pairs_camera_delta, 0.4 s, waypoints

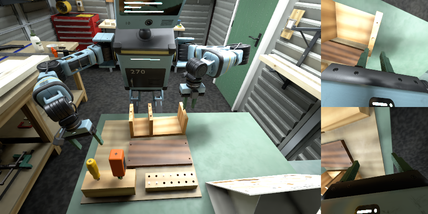R -310 163 666, 22 75 62, -97 22 9, 93. L 144 -5 778, -4 78 63, 99 -7 15, 33. Base. Camera 1461, 4 -78 -63

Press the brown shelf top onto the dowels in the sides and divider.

R: position x=+77 y=+18 z=+22 rotation rx=+0.1 ry=+0.0 rz=+0.1 grip=-62 | L: position x=+11 y=+73 z=-41 rotation rx=+2.0 ry=-31.7 rz=-25.5 grip=+46 | base forward=+0 left=+0 turn_left=+0.0
